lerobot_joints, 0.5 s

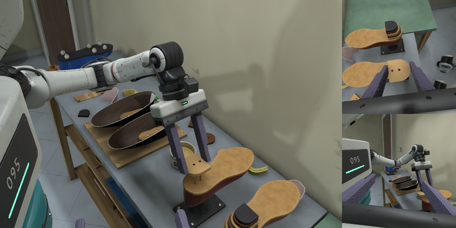R joints 22 29 3 127 -61 82 -27, 315 -71 1153, -12 99 -7, 99 11 -13, 128. L joints 53 51 -34 117 -96 92 -7, 460 174 1005, 25 -44 -87, -87 -50 1, 59. Torso joints 357. Camera 327 -296 1522, 12 78 -61, 99 -12 4
{"right_j1.pos": 21.7, "right_j2.pos": 29.4, "right_j3.pos": 3.4, "right_j4.pos": 127.2, "right_j5.pos": -60.7, "right_j6.pos": 82.3, "right_j7.pos": -26.9, "right_grip.pos": 100, "left_j1.pos": 53.4, "left_j2.pos": 51.4, "left_j3.pos": -34.2, "left_j4.pos": 117.2, "left_j5.pos": -95.7, "left_j6.pos": 92.0, "left_j7.pos": -6.7, "left_grip.pos": 46, "t1.pos": 356.7}

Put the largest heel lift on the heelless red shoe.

{"right_j1.pos": 21.7, "right_j2.pos": 29.4, "right_j3.pos": 3.5, "right_j4.pos": 127.2, "right_j5.pos": -60.7, "right_j6.pos": 82.3, "right_j7.pos": -26.9, "right_grip.pos": 100, "left_j1.pos": 52.6, "left_j2.pos": 49.9, "left_j3.pos": -35.8, "left_j4.pos": 116.7, "left_j5.pos": -98.2, "left_j6.pos": 90.6, "left_j7.pos": -6.6, "left_grip.pos": 38, "t1.pos": 356.7}
